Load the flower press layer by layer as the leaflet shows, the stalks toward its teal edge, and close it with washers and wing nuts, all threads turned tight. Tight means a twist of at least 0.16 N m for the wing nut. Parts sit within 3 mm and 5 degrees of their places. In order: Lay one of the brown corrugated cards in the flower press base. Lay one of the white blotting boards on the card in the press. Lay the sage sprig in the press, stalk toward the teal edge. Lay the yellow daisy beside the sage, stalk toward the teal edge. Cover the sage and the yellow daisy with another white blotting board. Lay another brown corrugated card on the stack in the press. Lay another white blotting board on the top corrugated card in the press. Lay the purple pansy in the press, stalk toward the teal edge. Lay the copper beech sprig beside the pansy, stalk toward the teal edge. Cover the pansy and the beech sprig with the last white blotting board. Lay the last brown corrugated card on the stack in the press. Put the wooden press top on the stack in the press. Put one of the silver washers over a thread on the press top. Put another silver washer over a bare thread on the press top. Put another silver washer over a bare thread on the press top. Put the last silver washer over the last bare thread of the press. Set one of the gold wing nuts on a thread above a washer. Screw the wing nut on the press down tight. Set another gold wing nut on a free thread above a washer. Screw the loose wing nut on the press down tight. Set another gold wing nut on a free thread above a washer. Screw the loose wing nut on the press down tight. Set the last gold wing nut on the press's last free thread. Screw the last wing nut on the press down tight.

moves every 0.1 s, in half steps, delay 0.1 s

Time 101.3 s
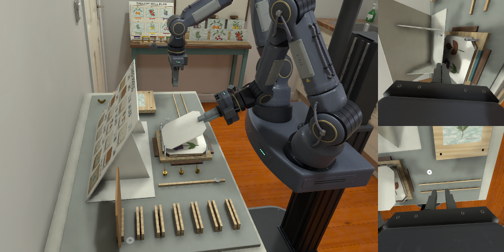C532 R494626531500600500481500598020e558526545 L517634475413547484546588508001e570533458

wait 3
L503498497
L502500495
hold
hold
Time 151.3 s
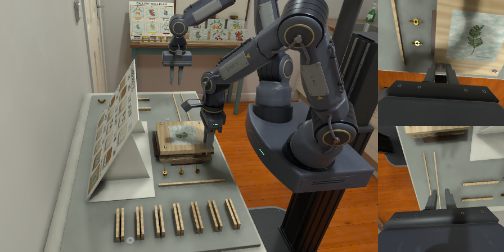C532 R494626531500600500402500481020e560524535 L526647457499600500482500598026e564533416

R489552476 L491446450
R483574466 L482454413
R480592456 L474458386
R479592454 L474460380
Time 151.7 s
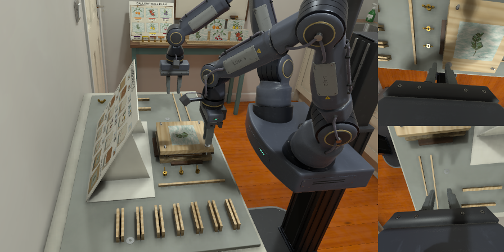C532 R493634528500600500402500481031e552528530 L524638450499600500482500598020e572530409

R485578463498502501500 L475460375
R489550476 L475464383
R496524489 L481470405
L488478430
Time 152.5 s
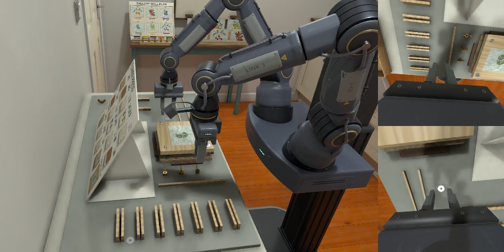C532 R488653518500600500402500482031e540536523 L515626413500600500482500598020e583529399

hold
hold
R502510499e492508488
R502520499
R502524499
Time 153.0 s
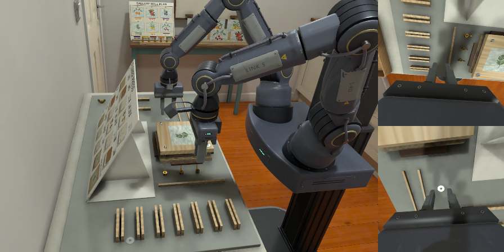C532 R488654518500600500402500482031e539536522 L516626413499600500482500598020e583529399

R501522502
R503516501
R502510499
R502504499
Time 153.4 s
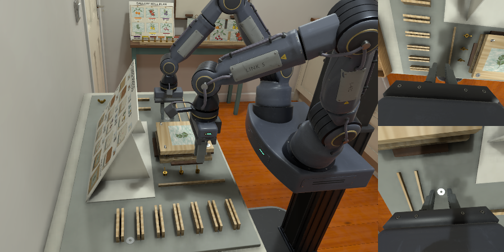C532 R488659518500600500402500482031e537539521 L516626413499600500482500598020e583529399

R501504502
R501504502
hold
R503504501
hold
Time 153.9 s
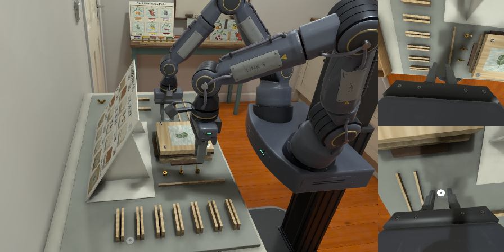C532 R488660518500600500402500482031e536539521 L516626413499600500482500598020e583529399

hold
R503504501500500500469
hold
hold
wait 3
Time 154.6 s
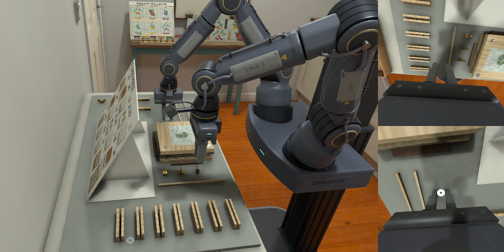C532 R488660518500600500402500482019e536539521 L516626413499600500482500598020e583529399

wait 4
R503484501
R506462498
R525444481
R552440460
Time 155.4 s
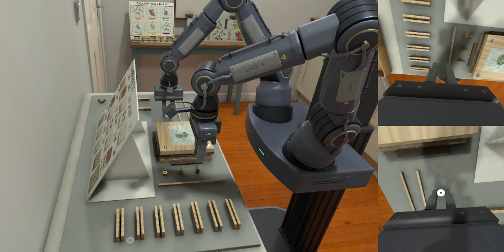C532 R488656518500600500402500482019e538537522 L515626413500600500482500598020e583529399

R576442439
R589448428
R594454424e579464476
R591458427
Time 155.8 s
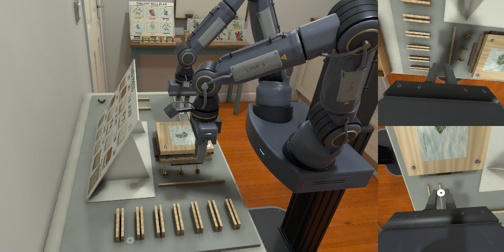C532 R504644504499600500402499482019e553528520 L516626413500600500482500598020e583529399

R576464439
R555474457
R531486479
hold
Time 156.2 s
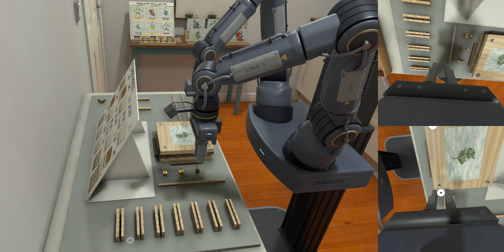C532 R519637493500600500402500482019e567522518 L516626412500600500482500598020e583529399

hold
hold
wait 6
R503502501
R503504501
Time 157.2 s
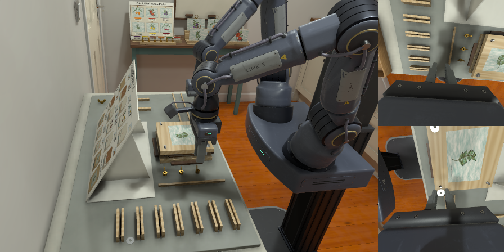C532 R519637493500600500402500482019e568522518 L516626413499600500482500598020e583529399

R503506501
R501508502
R503510501
R503510501
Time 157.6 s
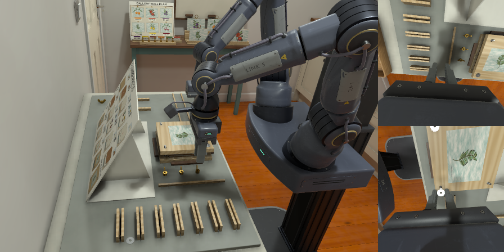C532 R519638493500600500402500482019e567523517 L516626413499600500482500598020e583529399

R503510501
R501510502
R503510501
R503512501
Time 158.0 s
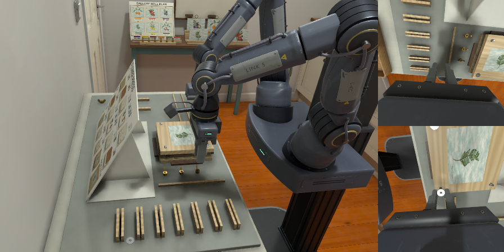C532 R519641493500600500402500482019e565523516 L516626413499600500482500598020e583529399

R503510501
R501510502
R501510502
R503508501
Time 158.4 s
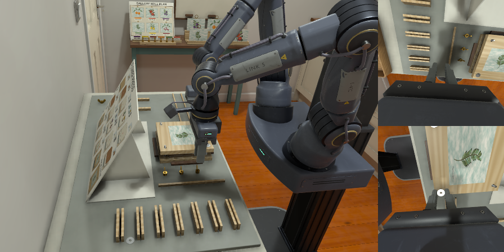C532 R519643493500600500402500482019e564524515 L516626413499600500482500598020e583529399

R502506499
R502504499
R501506502
R501508502
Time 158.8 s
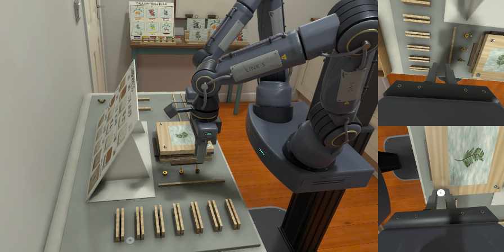C532 R519645493500600500402500482019e563525514 L516626413499600500482500598020e583529399

R501508502
R503506501500500500510
R503502501500500500507
hold
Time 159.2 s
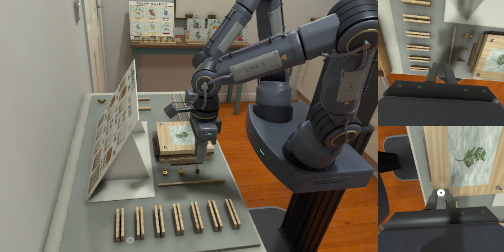C532 R519647493500600500402500482019e561525513 L516626412499600500482500598020e583529399

hold
hold
hold
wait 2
R500476506
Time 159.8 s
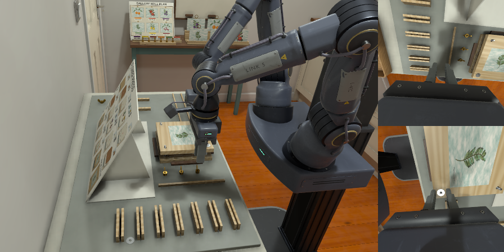C532 R519647493500600500402500482026e561525513 L516626413499600500482500598020e583529399

R493456515500504500505
R469460545497516499500
R441480572494528500500e480502535
R409494577492536501500e457516522
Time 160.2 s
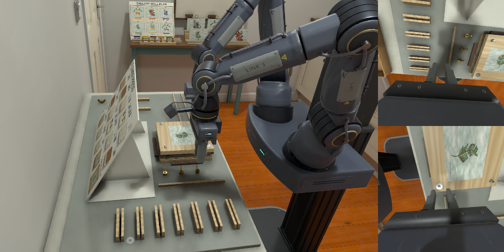C532 R516640496500600499401500486026e564523518 L516626412499600500482500598020e583529399

R389498559492538501500e439528507
R379500547492538501500e428536500
R374500545492538503500
R373502543492536503500
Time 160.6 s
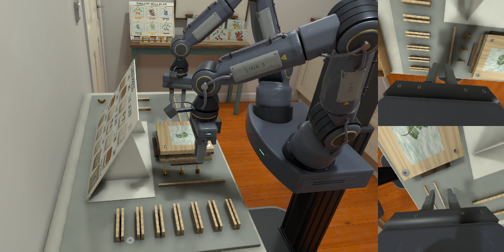C532 R494640510499600493401500514031e552528521 L516626413499600500481500598020e583530399

R372504539492538503500
R372512535493538505500
R374518528494538506500
R368526524492538507500e417590500
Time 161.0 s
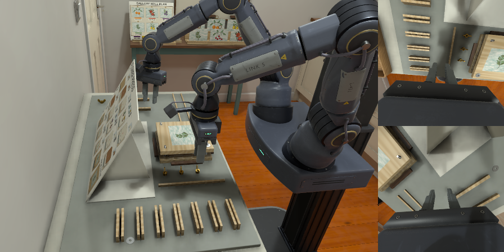C532 R470640517496599489407500537031e535540522 L515626413499600500482500598020e583529399

R371532520492538507500e420602501
R379536518494536506500
R386534515494534506500
R402530510494530506500
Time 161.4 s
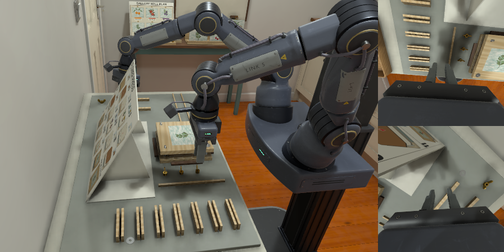C532 R439647523489598486422500563031e519561523 L515626413499600500482500598020e583529399

R418526508496524506500
R449516505497516503500
hold
R497498499499502503500
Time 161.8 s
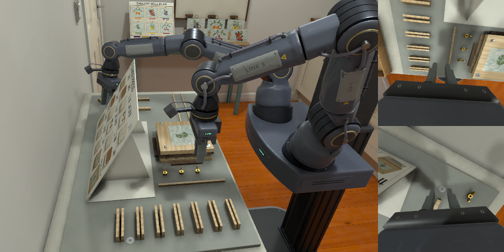C532 R422653525484598486434500575031e509584528 L515626413499600500482500598020e584529399

hold
hold
hold
R501508497
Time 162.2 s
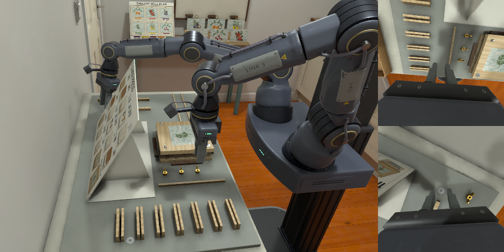C532 R422653525483597486435500576031e509585528 L516626413499600500482500598020e584529399

R501518496
R501524496
R499522496
R499514498
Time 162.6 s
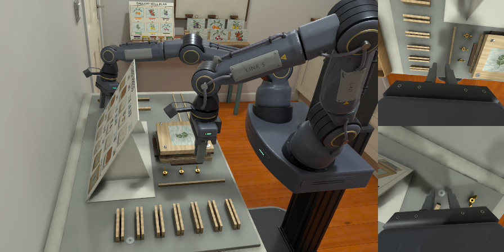C532 R421657524483598486435500576031e509588528 L516626413499600500482500598020e584529399

R502510499
hold
R502502499
R502502499
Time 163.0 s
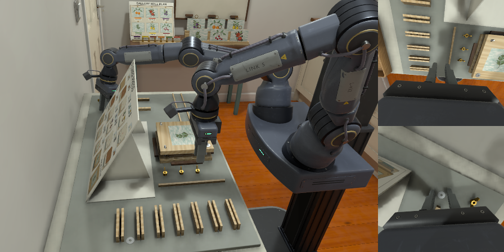C532 R421659524483597486435500576031e508590528 L516626413499600500482500598020e584529399

R503504501
hold
hold
R504504501500500500469
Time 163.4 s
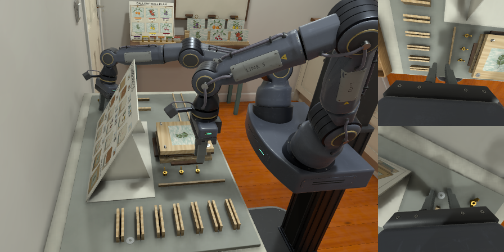C532 R420659524483597486435500576031e508591529 L516626413499600500482500598020e583529399

hold
hold
hold
hold
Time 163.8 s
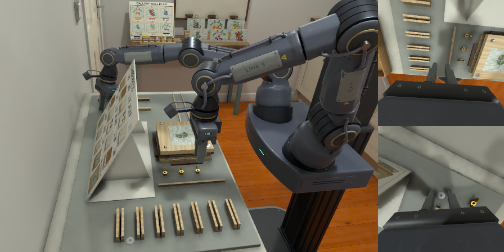C532 R420659524483597486435500576029e508591528 L516626413499600500482500598020e583529399

hold
R504504499
hold
hold
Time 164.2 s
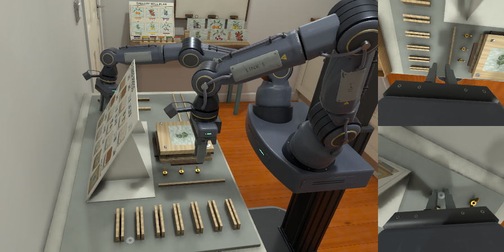C532 R420659524483597486435500576017e508591528 L516626413499600500482500598020e583529399

hold
R507484502
R515464505
R533450503
R553454500
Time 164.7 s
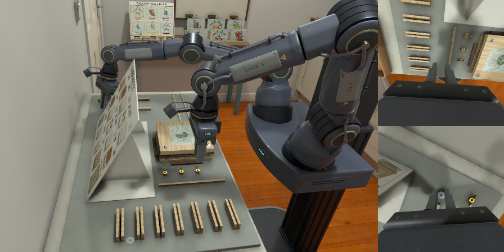C532 R422655524483597486435500576017e509587528 L515626413500600500482500598020e583529399

R565458498
R582462496e550394474
R602464494
R618464492
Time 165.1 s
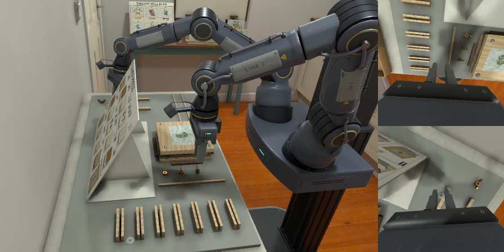C532 R434648524482597485435500576017e517563523 L516626413500600500482500598020e583529399

R624464492
R627464487
R626468478e587424494
R620476468
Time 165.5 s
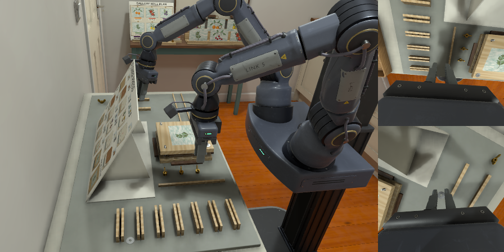C532 R462639521482597485435499576017e535540522 L516626413500600500482500598020e583529399

R620484455
R614490445
R609496436
R583498430
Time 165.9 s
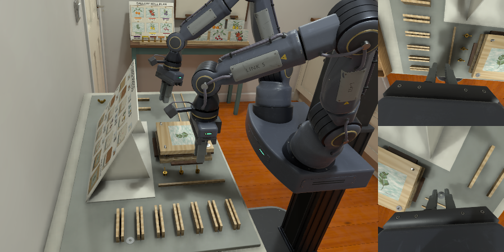C532 R487636511482597485435500576017e553528521 L516626413500600500482500598020e583530399

R552498424e533492456
R501500419
R453500417
R435500430
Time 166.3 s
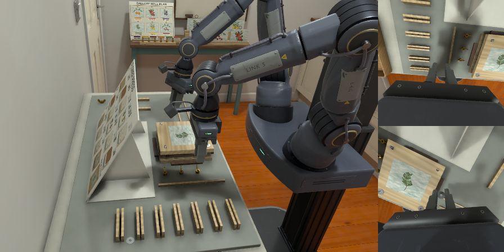C532 R493636495483598486435500576017e561525513 L516626413499600500482500598020e583529399

R443500448
R464498470
R487498488
hold
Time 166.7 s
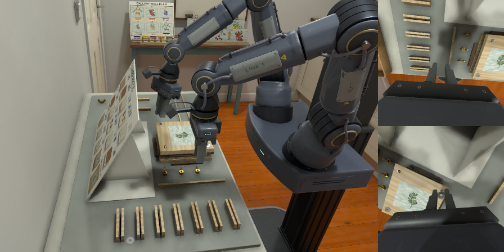C532 R482636485483598486435500576017e554531504 L516626412499600500482500598020e583529399

hold
R501498502
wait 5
R501500502
R501502502
R501506502
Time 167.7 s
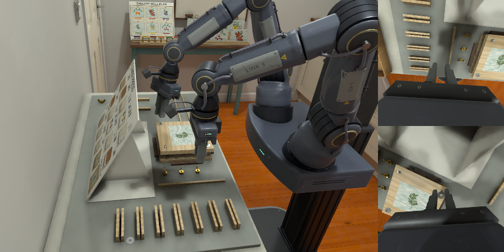C532 R482636485483597485435500576017e554532504 L516626412499600500482500598020e583529399

R501508502
R501510502
R501510502
R501510502
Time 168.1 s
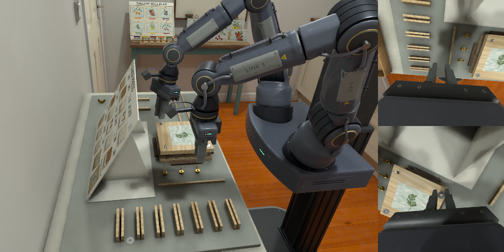C532 R482638485483597485435500576017e553532504 L516626412499600500482500598020e583529399

R501510502
R503510501
R503510501
R503510501
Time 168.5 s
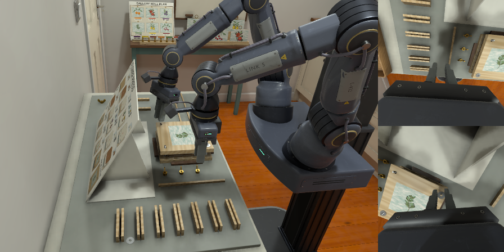C532 R482641485483597485435500576017e551533504 L516626412499600500482500598020e583529399

R501510502
R501508502
R501508502
R503506501
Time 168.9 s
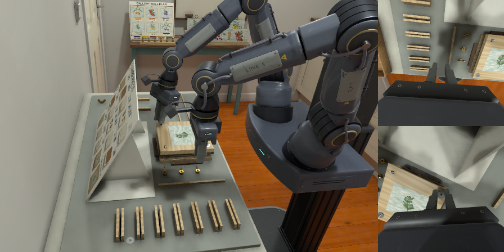C532 R482643485483597485435500576017e550534504 L516626412499600500482500598020e583529399

R503506501
R503506501
R503498501
hold
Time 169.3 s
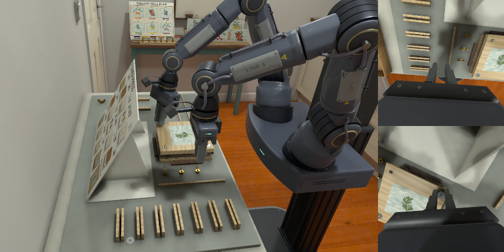C532 R482644485483597486435500576017e549535503 L516626412499600500482500598020e583529399

hold
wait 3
R501500502500500500510
R501500502500500500509
hold
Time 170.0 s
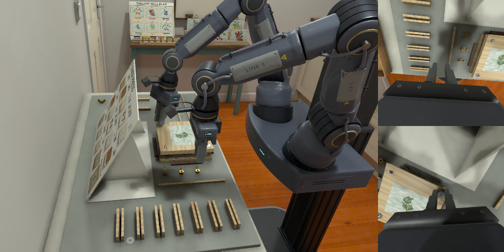C532 R482644485483597486435500576017e549534503 L516626412499600500482500598020e583529399

hold
hold
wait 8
R503474503 L490506491500500500511
R505452513502504499494 L476516475
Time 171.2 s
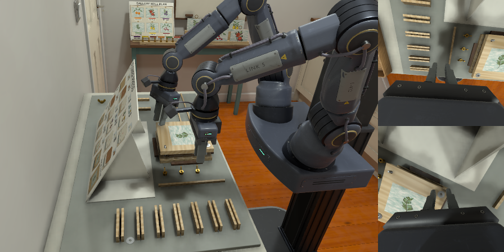C532 R482644485483597486435500576026e549534504 L516626412499600500482500598020e583529399

R514448550504516494500 L455530452
R524458591506528487500 L438542433
R530464619507538485500 L425550421
R532468626507542485500e518482527 L420552418
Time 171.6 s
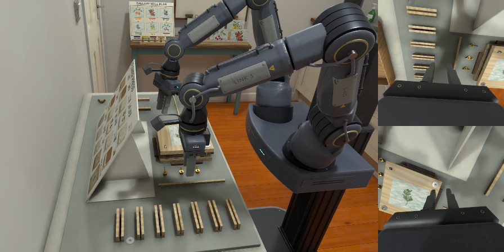C532 R484635495486598490444501583024e555530508 L507632403500600500482500598031e575535396

R535470628507542485500e513488525 L419552416
R534470626508540482500e507492525 L420554414
R529474604507534485500e500496519 L419554414
R521482575505524490500 L422550417
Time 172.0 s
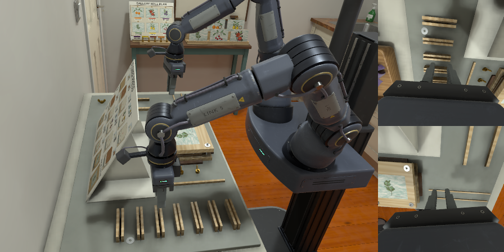C532 R490629518494600496467501594020e558526514 L492642387500600500482500598031e560549390

R512490540504512494500 L438540433
R506496517 L455530450
L477514476
hold
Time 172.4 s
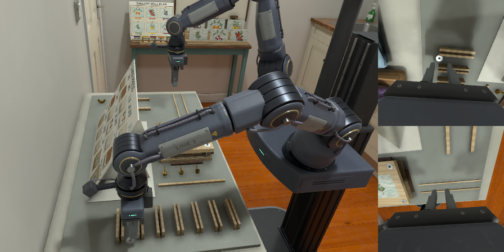C532 R493626531500600500481500598020e559526516 L476653371500600500482500598031e548567387

hold
L501496502
hold
hold
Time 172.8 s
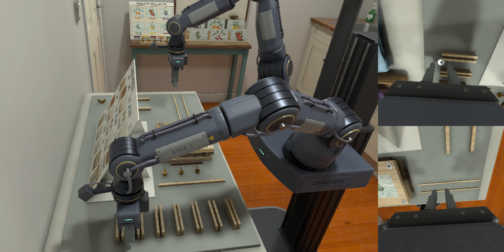C532 R493626531500600500481500598020e559526516 L475653370500600500482500598031e547568387

hold
hold
hold
L503496501
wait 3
L501508504
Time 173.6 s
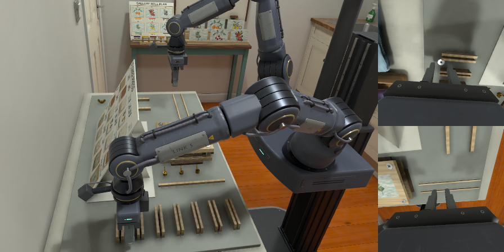C532 R493626531500600500481500598020e558526516 L475653370500600500482500598031e547568387

L501520504
L501526504
L503522501500500500500
L503516501
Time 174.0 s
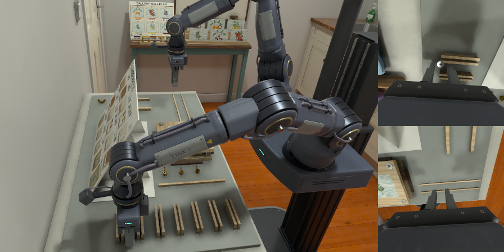C532 R493626531500600500481500598020e558526516 L475657370500600500482500598031e547570387

L503510501
L501504502
L501502502
L501502502
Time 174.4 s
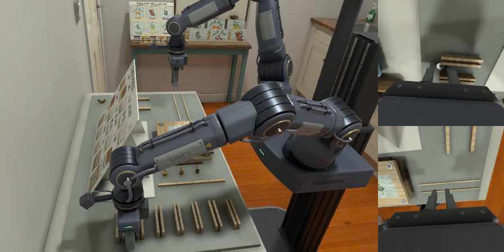C532 R493626531500600500481500598020e558526516 L475660370500600500482500598031e546571387

L503502501
hold
hold
L503502501500500500469
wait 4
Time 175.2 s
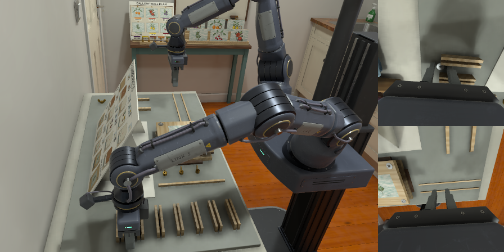C532 R493626531500600500481500598020e558526516 L475660370500600500482500598027e546571387

hold
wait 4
L503496501
L503488501
L503474501
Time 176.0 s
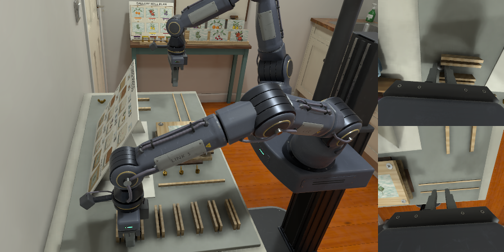C532 R493626531500600500481500598020e558526516 L475660370500600500482500598017e546571387

L501460502
R503500503 L503452503
L507446508
L530446532
